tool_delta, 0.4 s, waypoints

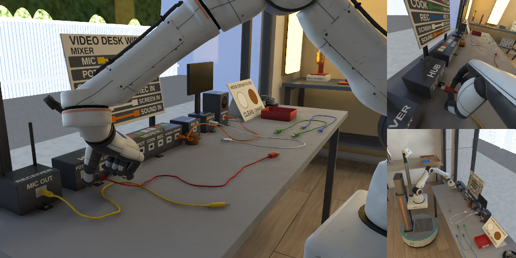R -234 341 801, -35 91 24, 52 -2 85, 2, tips 25 50 154, 26 81 157, 9 64 89, -15 61 79, -32 60 72. Base. Camera 372, 0 25 97, 100 0 0

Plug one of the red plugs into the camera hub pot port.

R511498508492500515498t502518492i504481489m500500500r500501500l501500500 B500500500
